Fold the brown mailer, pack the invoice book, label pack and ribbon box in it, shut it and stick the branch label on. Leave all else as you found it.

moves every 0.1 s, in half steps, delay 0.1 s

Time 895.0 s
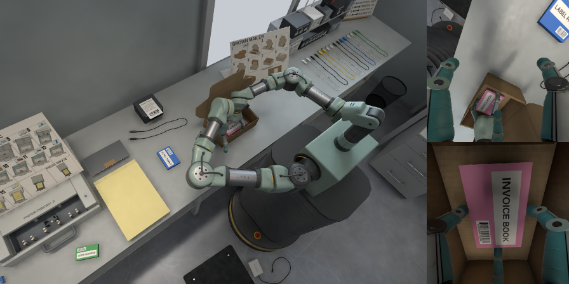C561 R559792439500600500514500401109t500436647i554531647m448531648e624719464 L533756396500600500401500485142t500582647i570459647m430459647e515710330

Rt500489500i510506500m489506500
Rt500491500i509505500
Rm493504499
Rt500499500i502501499m497501499
hold
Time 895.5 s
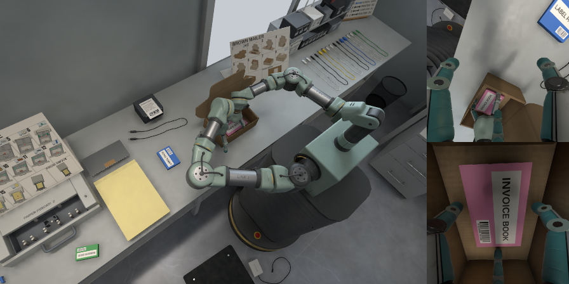C561 R559792439500600500514500401131t500425647i564536647m437537647e624719464 L533756396500600500401500485142t500582647i570459647m430459647e515710330

hold
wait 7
R504452501 L458512494500478500500t500492500i493504500m507504500
R506404500 L414526486500454500500t500488500i490506500m511506500
R511362503 L373540478500434500500t500489500i490506500m510506500
R521350505499496501500t500505500i496498500m503498500 L355548474500426500500t500491500i497502500m503502500
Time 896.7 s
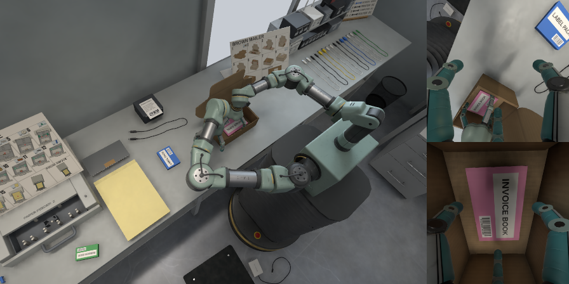C561 R559787439500600500514500401132t500425647i564537647m436537647e624716464 L529757396501600500402501478133t500575647i565463647m436463647e515710328

R542362512497474506500t500513500i490494500m509494500 L350550472500424503500i496502500m503502500
R566380522496448510500i490494500m509494500 L349552474500422503500t500499501i490505501m510506501
R590400532494426514500t500509500i490494500m509495500 L352552477500422503500t500504500i498501500m502501500
R607414538494414517500t500504500i490494500m510495500 L353556475500424503500t500501500i498501500m502501500
R614420540494408517500t500504500i490494500m510495500 L356562475500424503500t500486500i485509500m515509500
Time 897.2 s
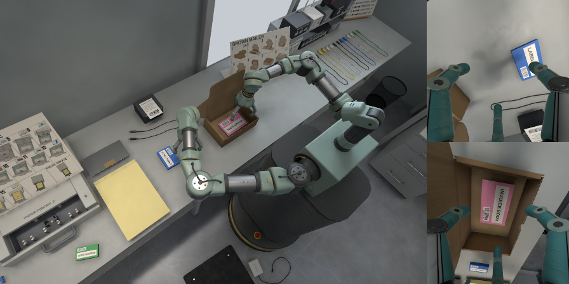C561 R567763442496600498532500405109t500438647i554531647m445531647e634699471 L501767391501600500425501434113t500568648i554468647m446469647e515716323

R618424541494406517500t500505500i490494500m510495500 L366568477500430503500t500497499i502499499m498499499
R618426544496406518500t500507500i490494500m510494500 L403574483500448503500
R618432550496408518500t500508500i490494500m510494500 L442572489
R617436557498408521500t500509500i489494500m510494500 L477554497
R617440562501408524500t500508500i489494500m510494500 L494530500500496503500
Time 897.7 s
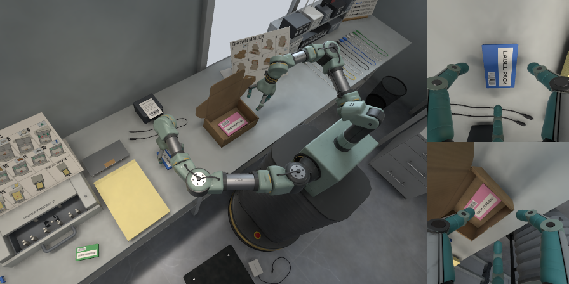C561 R588749450487599490580504440081t500446647i539522647m460524647e660692484 L477780388501600500457500410114t500566647i556468647m444468647e515722327

R615444569502408525500t500510500i489494500m511494500
R611446571504410527500t500512500i490495500m511493500
R597454565504422524500t500512500i495497500m505497500
R578464552503438520500t500513500i496498500m505497500
R552478533501460513500t500502499i497498499m503498499
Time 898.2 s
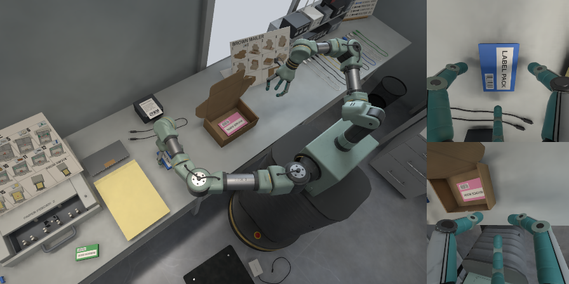C561 R608738462479596482598520494049t500462647i525515647m474515647e688691489 L476785388500600500459500409116t500566646i557467646m443467646e515724328

R528486517t500506498i490494497m511494497
R511492506500490503500t500503500i499499500m501499500
R504496501t500509498i493496497m507496497
Rt500501501i505503501m496502501
Rt500502500
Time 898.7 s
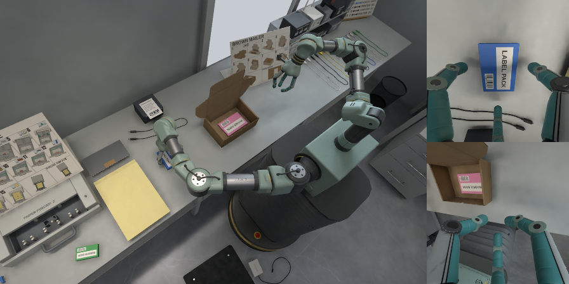C561 R614736466477595478596525511034t500471646i519511646m480512646e696692489 L476785388500600500459500409116t500566646i557467646m443467646e515724328

Rt500500501i505503502
hold
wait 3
L509506497
L513516496500498500500t500499500i499501500m501501500
L513530496t500495501i494504501m507504501
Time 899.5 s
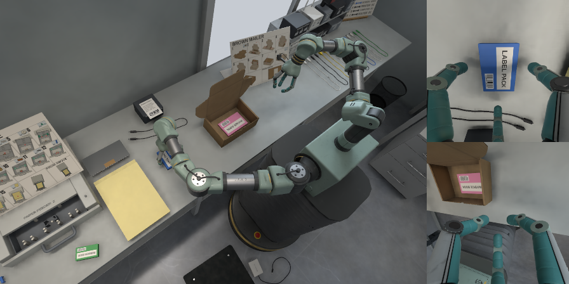C561 R614736466478595478596525511037t500473646i523513647m477513646e696692489 L476785388500600500459500409116t500566646i557467646m443467646e515724328

L509536497t500497500i497502500m504502500
L506532497t500497501i495502501m505503501
L504524499t500491500i488506500m511506500
Lt500501500i499501500m502501500
Lt500495500i491506500m509505500
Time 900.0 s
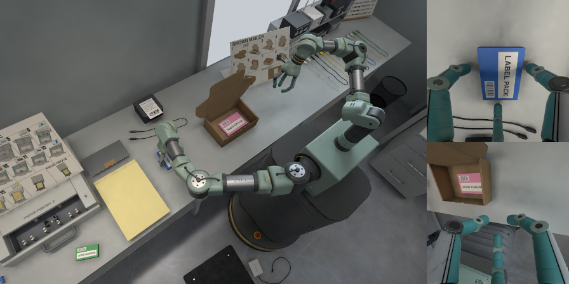C561 R614736466478595478596525511037t500473646i523513647m477513646e696692489 L478791387500600500459500409103t500561647i551470647m449471647e515727327

L503500500t500503500i506497500m494497500
Lt500498500i497501500m503502500
Lt500491499i497502499m504502499
Lt500487499i491505499m509505499
Lt500498500i499500500m501500500
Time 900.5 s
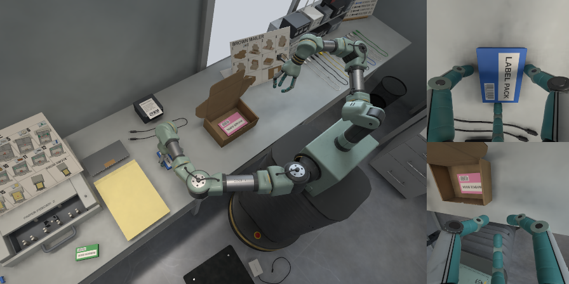C561 R614736466478595478596525511037t500473646i523513647m477513646e696692489 L478792387500600500459500409097t500559647i548472647m452473647e515728327

Lt500493499i491505499m510506499
Lt500487498i482511497m518510497
Lt500482498i478513496m522513496
Lm518511496
Li481512496
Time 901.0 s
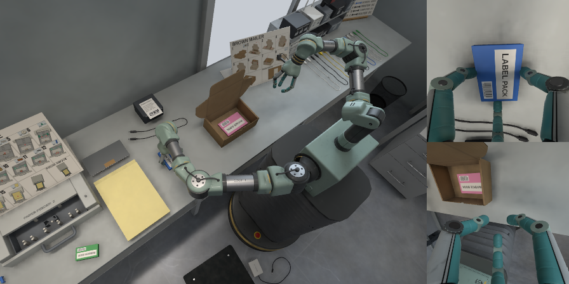C561 R614736466478595478596525511037t500473646i523513647m477513646e696692489 L478792387500600500459500409081t500551646i542475646m460476646e515728327

Lt500484498
Li482513496
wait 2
L503488500
L503472500
L504432499
L511394500500502500500
L544378508500516500500
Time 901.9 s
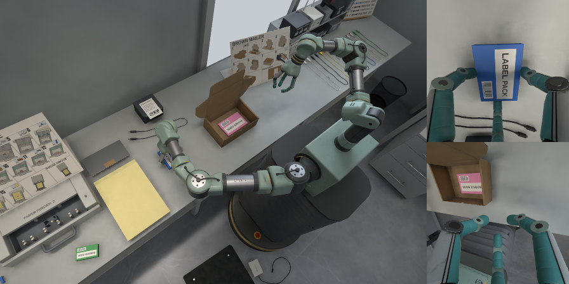C561 R614736466478595478596525511037t500473646i523513647m477513646e696692489 L478789387500600500459500409080t500550646i541475646m461477646e515726327

L580388517500532500500
L618418524500546500500i483514496m516511496
L641444527500554500500
L652464530500560500500
L659472532499562499500
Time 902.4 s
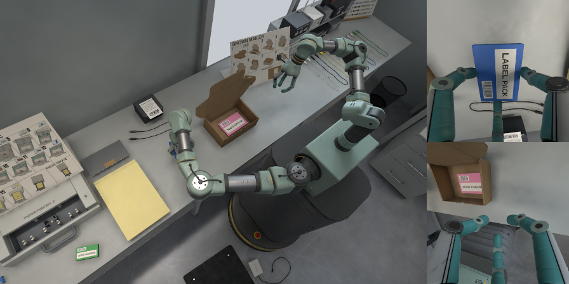C561 R614736466478595478596525511037t500473646i523513647m477513646e696692489 L491771390499600500443500418080t500550646i541476646m461477646e515718323

L661474533499562499500
L659474538499562499500
L653478552499564499500
L645482566499564499500
L633488588499566499500
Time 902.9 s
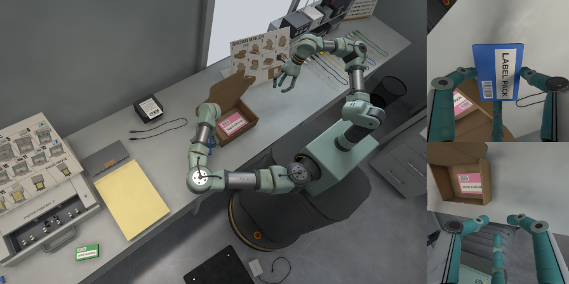C561 R614736466478595478596525511037t500473646i523513647m477513646e696692489 L523766398499600500413499451080t500550646i541476646m461477646e514717328

L622490605500564500500
L613494616501564499500i483515496m515512497
L609494620501562499500
L606496623501562499500
L606496623500562500500
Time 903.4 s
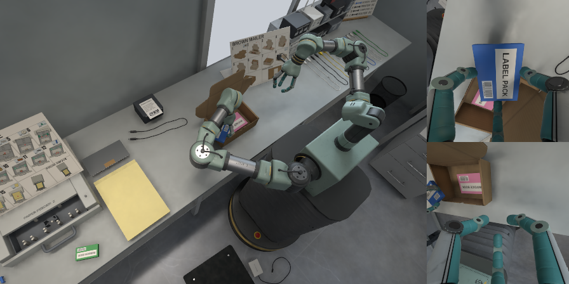C561 R614736466478595478596525511037t500473646i523513647m477513646e696692489 L545765419500600500400500490080t500551647i542476646m461477646e516715352

L606496623500562500500
L603498620500560500500
L590498604501552499500
L571500582501542499500
L546500550
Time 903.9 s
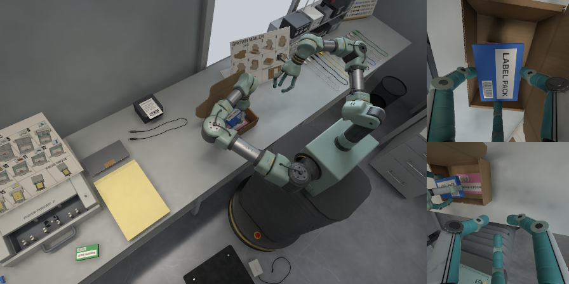C561 R614736467478595478596525511037t500473646i523513647m477513646e696691489 L564765441500600499404500528080t500551647i542476646m461477646e526713380

L524500524501514501500
hold
hold
hold
L500496497501500499500
Li483515496m514513496
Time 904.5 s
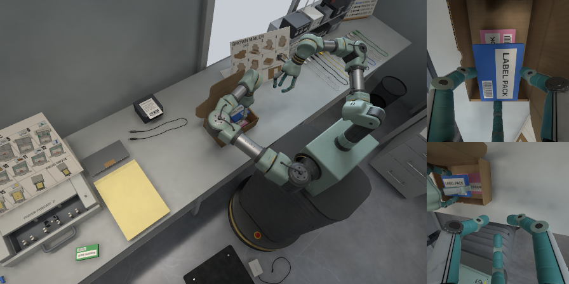C561 R614736466477595478596525511037t500473646i523513647m477513646e696692489 L568766446499600500407500537080t500551647i542476646m461477646e531712387

hold
L500500497
L500516500
L500536503
L500558503
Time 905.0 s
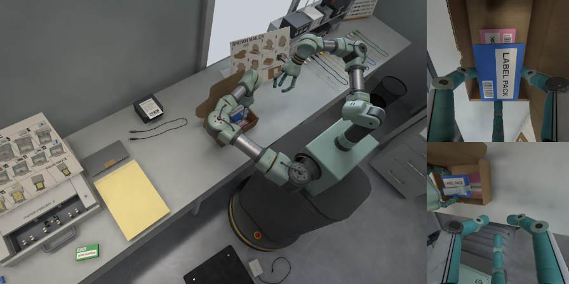C561 R614736467477595478596525511037t500473646i523513647m477513646e696692489 L568766446500600500407500537080t500551647i542477646m461478646e531712387

L499572501
L499580499
L500582497
L500570497
L500556497
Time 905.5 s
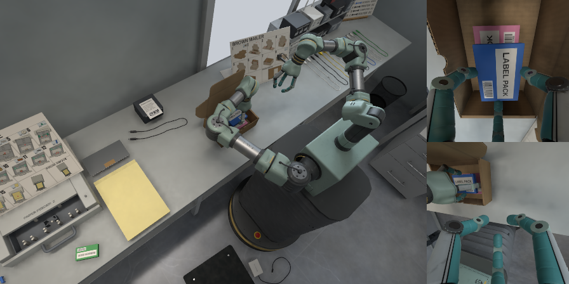C561 R614736467477595478596525511037t500473646i523513647m477513646e696692489 L568779447500600500407500537080t500551647i541477646m461478646e531721387

L500538497
L500528497t500486499i488511498m511508498
Lt500495500i496504500m504503500
Lt500501500i501500500m499500500
Lt500502500i502499500m498499500
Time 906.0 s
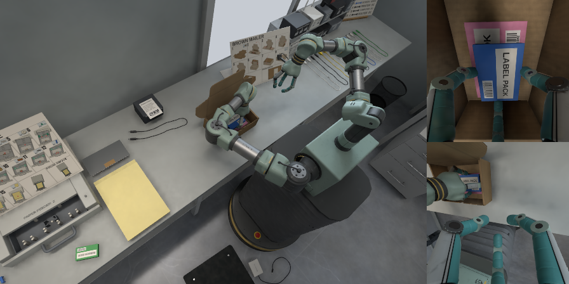C561 R614736466477595478596525511037t500473646i523513647m477513646e696692489 L568788447500600500407500537080t500552647i542477647m460478646e531727387

Lt500503500i503498500m497499500
Lt500504500i503498500m496498500
Lt500512500i511493500m485491500
Lt500509500m483489499
Lt500504500i507495500m483489499
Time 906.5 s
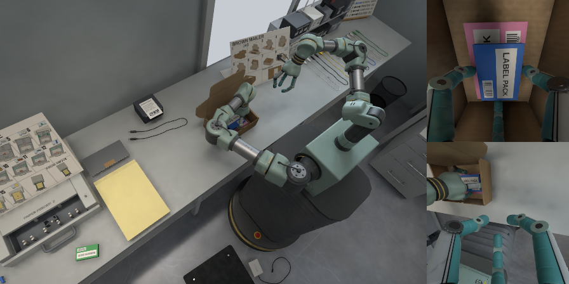C561 R614736466477595478596525511037t500473646i523513647m477513646e696692489 L568788447500600500407500537092t500558647i547474647m456476647e531727387

Lm489492498
hold
hold
Lm499499499
hold
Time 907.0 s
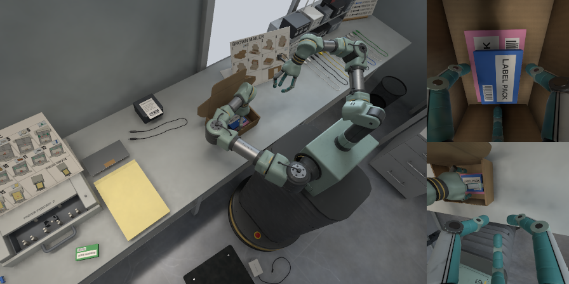C561 R614736466477595478596525511037t500473646i523513647m477513646e696692489 L568788447500600500407500537113t500562647i554469647m440465646e531727387

Lm501501500
Lm502502501
Lm503502501
Lm504503501
hold
Lm503502500
hold
L499500496
L497500494
hold
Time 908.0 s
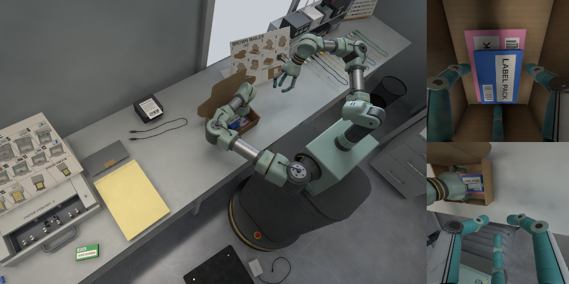C561 R614736467477595478596525511037t500473646i523513647m477513646e696692489 L568788447500600500407500537108t500562647i554469647m446469646e531727387

hold
hold
hold
L501490499t500496500i497502500m504502500
L500474497
L500428497
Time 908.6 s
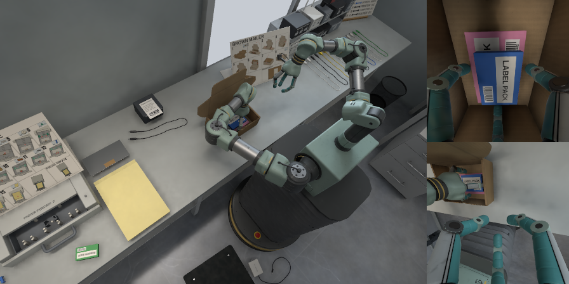C561 R614736467477595478596525511037t500473646i523513647m477513646e696692489 L568788446500600500407500537107t500562647i553469647m446469646e531727386

L492382491t500498500i496503500m505503501
L464360471499498504500t500500499i498501500m503502500
L430366448497496508500t500498500i496502500m505503500
L394396422497494511500t500497500i496502500
L370424406497492514500t500496500
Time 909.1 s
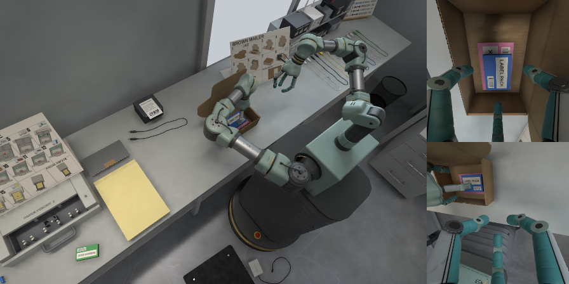C561 R615736467477595478596525511037t500473646i523513647m477513646e696692489 L562768443498600500407498536095t500558646i548472647m453473646e529714383

L357444396497492514500t500496500
L352454393496492515500t500497500
L350456392497492517500t500496500i493504499m508505499
L349458393497492517500t500499500i499500500m501500500
L350458392497490517500
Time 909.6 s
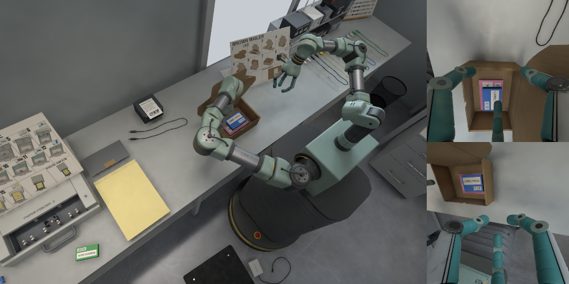C561 R614736466477595478596525511037t500473646i523513647m477513646e696692489 L535758424488599498406489531084t500552647i543475646m458476646e519703361

L352460390497490517500
L352462388496490518500m498499500
L354466385497490520500i501500500
L357470382497488523500
L360474379497486525500
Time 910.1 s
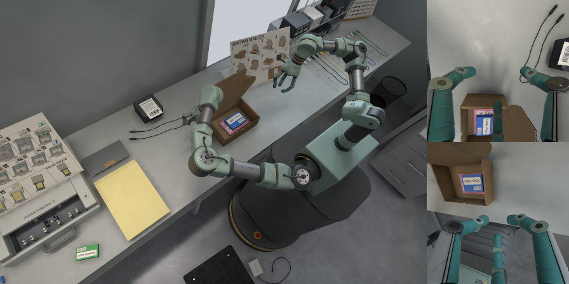C561 R614736466478595478596525511037t500473646i523513647m477513646e696692489 L509751406479598495405481526087t500552647i544474647m456474646e516698338

L362476375498486527500
L363478374498486530500
L363478374498486530500
L363480374498486530500
L363480374500486528500
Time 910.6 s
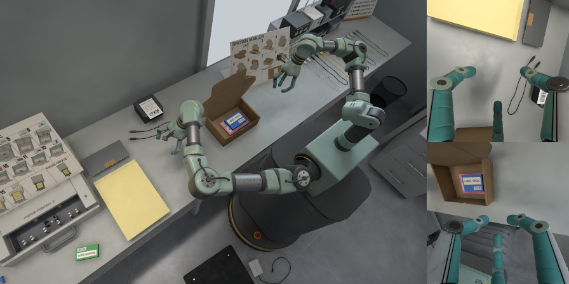C561 R614736466478595478596525511037t500473646i523513647m477513646e696692489 L479747380462592492408464517087t500552647i545474647m455474646e517699318

L365480372500486528500
L367480369498486530500
L372480365500488531500
L375482362501488533500
L379482358502488534500
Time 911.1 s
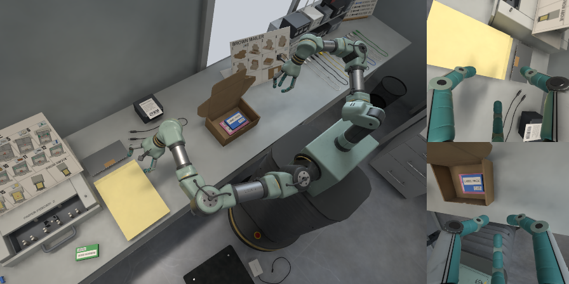C561 R614736466478595478596525511037t500473646i523513647m477513646e696692489 L455744359448585488414449510087t500552647i545474647m455474646e520704305

L380484357502486534500
L383484354504486535500
L386484354502486537500
L389484351502486537500
L399484344504488535500
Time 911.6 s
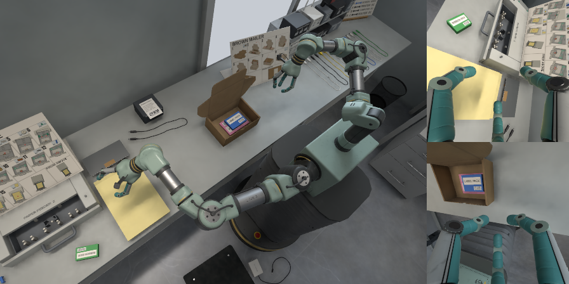C561 R614736466478595478596525511037t500473646i523513647m477513646e696692489 L429741329431571484428431502088t500552647i545474647m455474646e523710295

L409486338504488535500
L425484331505490534500
L439484325507490535500
L450484320505492534500
L459486323507492533500
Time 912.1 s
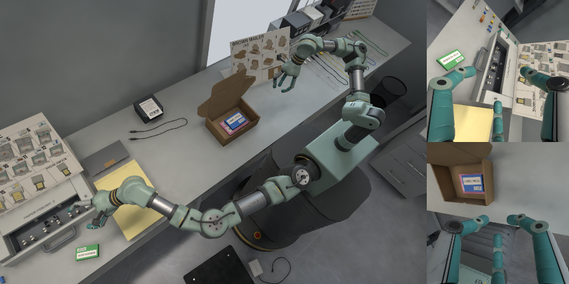C561 R614736466478595478596525511037t500473646i523513647m477513646e696692489 L412739298419556480444417495088t500552647i545474647m455474646e526714289

L467486343505494528500
L475488374505494523500
L486488419503496517500
hold
hold
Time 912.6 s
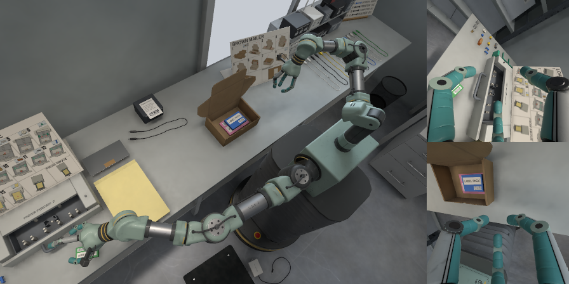C561 R614736466478595478596525511037t500473646i523513647m477513646e696692489 L406737273412543478458410490088t500552647i545474647m455474646e528715286

L503494494
hold
hold
hold
R503504500e494506500 L504504501e496506507
R503516500e494518500 L504514501e496518507
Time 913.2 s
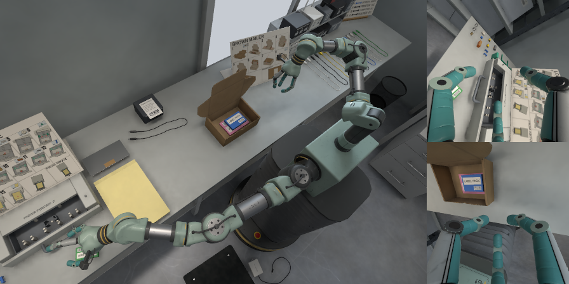C561 R614736466478595478596525511037t500473646i523513647m477513646e696692489 L405737271412542478459409490088t500552647i545474647m455474646e528715286

R503532500e494534500 L504530501e496534507
R504550499e496550501 L503546500e497548506
R504564499e496562501 L503562500e497556506
R504568499e496566501 L504566499e497560506
R503564500e496564501 L506562500e499562504
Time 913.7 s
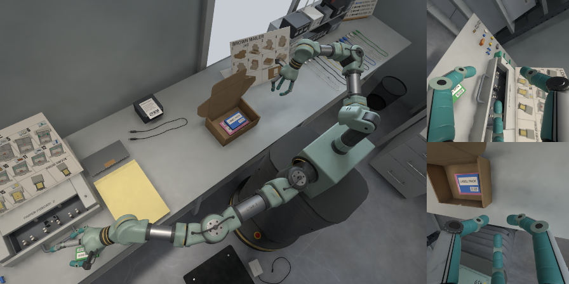C561 R614744466478595478596525511037t500473646i523513647m477513646e696698489 L405745271412542478459409490088t500552647i545474647m455474646e528721286

R503564500e494564500 L506560500e499562504
R503560500e494562500 L506558500e497562506
R503560500e494562500 L504558499e497562506
R501560499e494564500 L503558500e496562507
R501560499e494564500 L503558500e497564506
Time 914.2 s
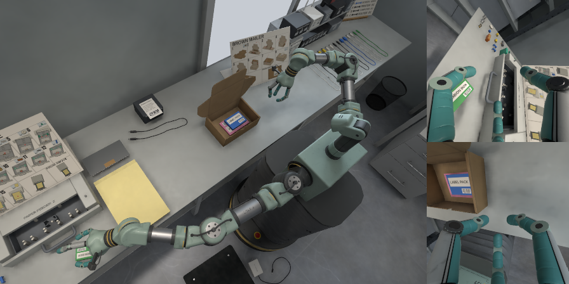C561 R614756466478595478596525511037t500473646i523513647m477513646e696710489 L405757271412542478459409490088t500552647i545474647m455474646e528733286

R501560499e494564500 L504558501e497564506
R503562500e496566501 L504560501e497564506
R503560500e496564501 L504558501e497562506
R504556499e496560501 L504554499e497560506
R504546499e496552499 L504544499e497556506
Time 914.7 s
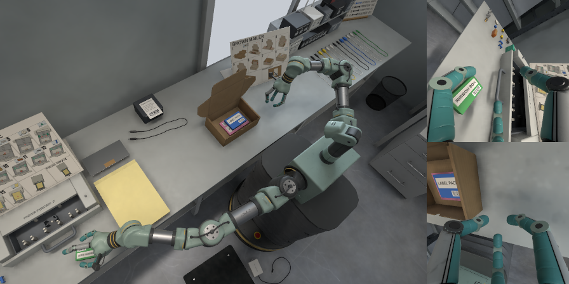C561 R614768466478595478596525511037t500473646i523513647m477513646e696722489 L405769271412542478459409490088t500552647i545474647m455474646e528745286

R504530499e496538499 L504528499e497542506
hold
hold
hold
L504496501
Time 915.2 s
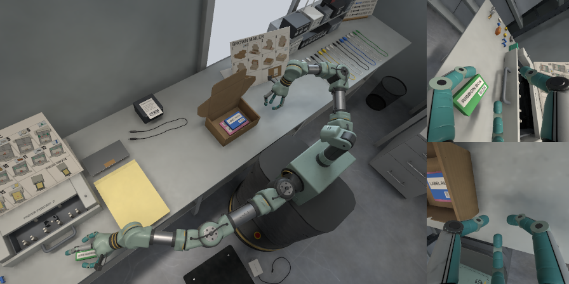C561 R614773466478595478596525511037t500473646i523513647m477513646e696729489 L405774271412542478459409490088t500552647i545474647m455474646e528753286

hold
hold
L503500500t500499500i499500500m501501500
L503518500500502500500t500497500i497502500m503502500
L501538501500504500500t500492499i491505499m510506499
L500554503500506500500t500497500i497502500m504502500
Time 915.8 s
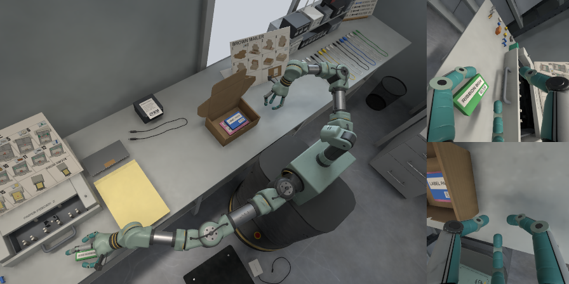C561 R614773466478595478596525511037t500473646i523513647m477513646e696729489 L405775271412542478459409490084t500551647i543475647m457475646e528753286

L501562501m501500500
L501556501501504499500m497498501
L504548501t500500501i499500500m500500501
L504534501t500495499i493504499m507504499
L507524502t500497500i497502500m503502500
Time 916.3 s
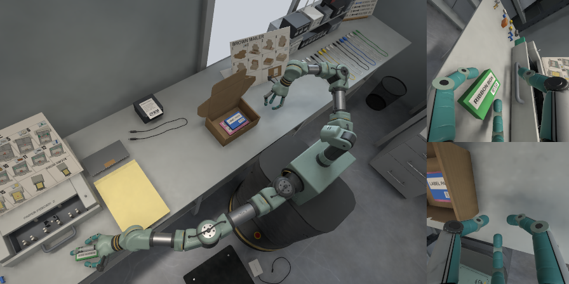C561 R614773466478595478596525511037t500473646i523513647m477513646e696729489 L405785272411542481459409491079t500548647i541477647m459476647e527755287

L506514500t500495500i497502500m503502500
L507508502t500497500i497502500m503502500
Lt500492499i490506498m510506498
L507502502t500495500i497502500m503502500
Lt500494499i494504499m506504499
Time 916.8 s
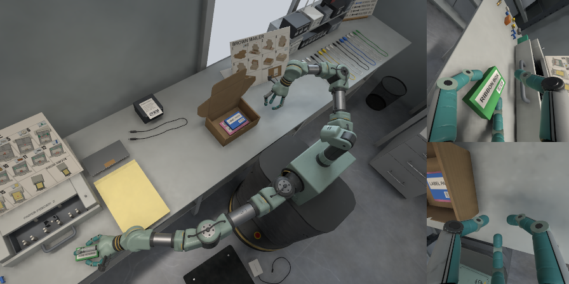C561 R614773466478595478596525511037t500473646i523513647m477513646e696729489 L405789272412543481458410491060t500540646i532482646m468482646e527756287

Lt500490498i488507497m512507497
Lt500500501i501499501m499499501
Lt500499501i501498501m499498501
Lt500498502
hold
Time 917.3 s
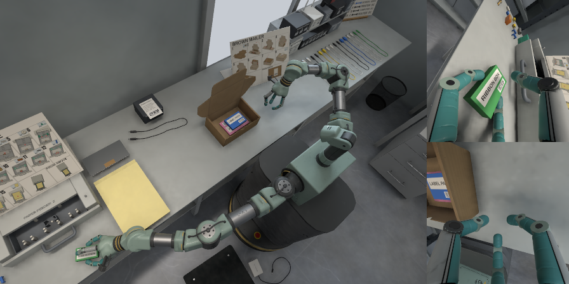C561 R614773466478595478596525511037t500473646i523513647m477513646e696729489 L405790272412543481458410491056t500535646i532483647m468482647e528756287

Lt500495500
Lt500494500
Lt500494500
Lt500495500
Lt500494500
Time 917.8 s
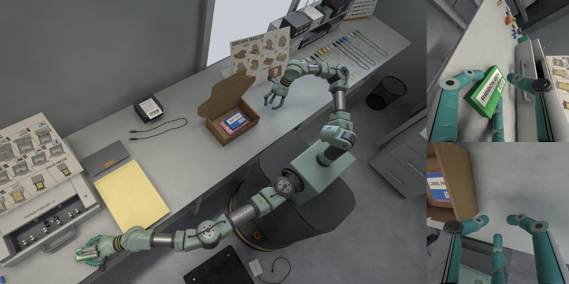C561 R614773466478595478596525511037t500473646i523513647m477513646e696729489 L405790272412543481458410491051t500526647i532482647m468482647e528756287

Lt500494500
Lt500495500
Lt500494500
Lt500494500
Lt500494500
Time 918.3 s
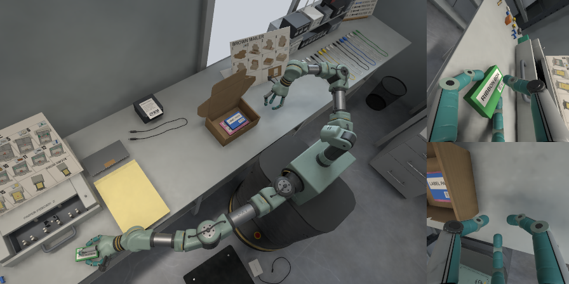C561 R614773466478595478596525511037t500473646i523513647m477513646e696729489 L405790272412543481458410491046t500519647i532482647m468482647e528756287

Lt500494500
Lt500494500
Lt500494500
Lt500494500
Li499500500m501500500
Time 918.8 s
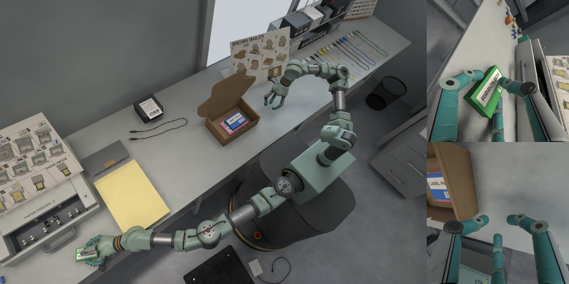C561 R614773466478595478596525511037t500473646i523513647m477513646e696729489 L405790272412543481458410491039t500509647i532482647m468482647e528756287

Lt500497497i493503498m507503498
Lt500493495i486507496m514508496
Lt500488491i479511492m521512492
Lt500489493i479511492m521511492
Lt500492495
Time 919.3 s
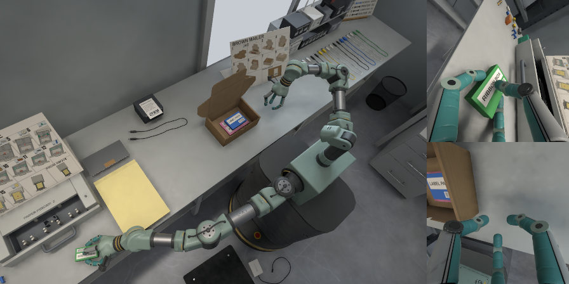C561 R614773466478595478596525511037t500473646i523513647m477513646e696729489 L405790272412543481458410491029t500501643i530485646m470486646e528756287

Lm521508492
Lt500493496
Li479508493
hold
Lm521507492
hold
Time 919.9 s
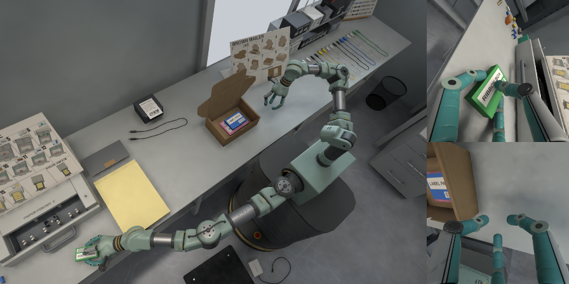C561 R614773466478595478596525511037t500473646i523513647m477513646e696729489 L405790272412543481458410491029t500501643i530486646m470486646e528756287

hold
Li479507492
hold
L506492503
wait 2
L506494503
hold
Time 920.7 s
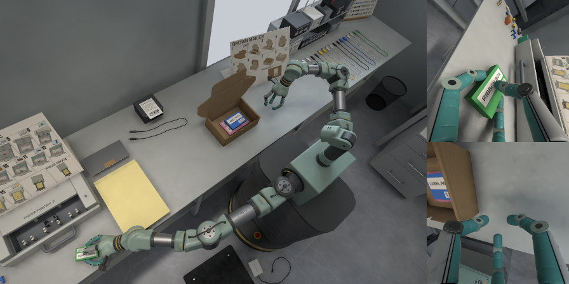C561 R614773466478595478596525511037t500473646i523513647m477513646e696729489 L406789272412543481458410491028t500501643i530486646m470486646e528756286

hold
Li478507492
Lt500494496
R503494500 L503492500m522507492
R503484500e494486500 L503482500e499488504
R503470500e494470500 L503466500m522506492e499472504
